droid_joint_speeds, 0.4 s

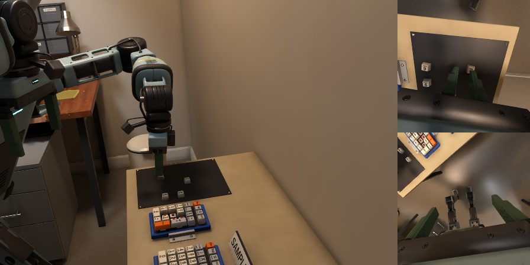R joints 151 32 -81 118 -56 99 -89, 351 -101 282, 0 0 -100, 0 -100 0, 110. L joints 132 46 -108 111 -82 78 -102, 467 209 43, -8 -4 -100, -26 97 -2, 23. Torso joints 348. Base. Camera 801 -652 546, -22 89 -40, 98 21 -6

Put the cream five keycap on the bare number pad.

[0.00, 0.00, 0.00, 0.00, 0.00, 0.00, 0.00, 0.00, -0.02, 0.11, -0.02, 0.07, -0.05, -0.01, -0.03, 0.79, 0.000, 0.000, 0.000, 0.000]
